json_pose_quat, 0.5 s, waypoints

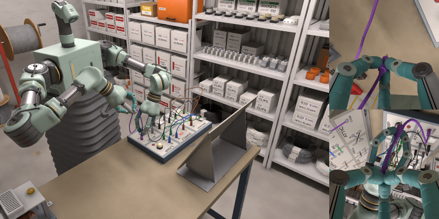R 462 -97 307, 38 52 -76, -81 59 0, 0, tips 0 -8 133, 7 4 133, -6 4 134. L 478 -67 186, -16 -41 -90, 29 85 -44, 7, tips 0 10 146, 11 -5 146, -11 -5 146. Base. Camera 1012 -833 841, -41 76 -50, 88 47 -1
{"right": {"position": [0.462, -0.097, 0.307], "rotation": [0.306, -0.425, 0.838, 0.156], "gripper": 0.000, "thumb": [0.000, -0.008, 0.133], "index": [0.007, 0.004, 0.133], "middle": [-0.006, 0.004, 0.134]}, "left": {"position": [0.478, -0.067, 0.186], "rotation": [0.044, -0.162, -0.961, 0.221], "gripper": 0.007, "thumb": [0.000, 0.010, 0.146], "index": [0.011, -0.005, 0.146], "middle": [-0.011, -0.005, 0.146]}, "base": [0.000, 0.000, 0.000]}

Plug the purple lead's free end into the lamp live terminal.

{"right": {"gripper": 0.043, "thumb": [0.000, -0.029, 0.133], "index": [0.025, 0.015, 0.133], "middle": [-0.026, 0.015, 0.133]}, "left": {"gripper": 0.010, "thumb": [0.000, -0.008, 0.135], "index": [-0.014, 0.007, 0.129], "middle": [0.014, 0.007, 0.129]}}
